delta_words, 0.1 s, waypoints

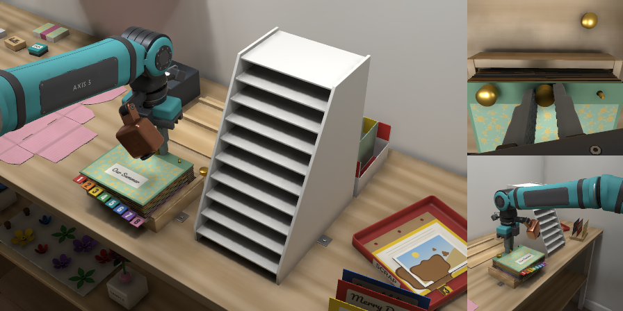R -177 790 1028, 0 100 0, 92 0 -39, 20. Base. Camera 884, -1 62 78, 100 2 0

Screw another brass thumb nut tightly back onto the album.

R away 1 ccw 29 open 5 B500500500
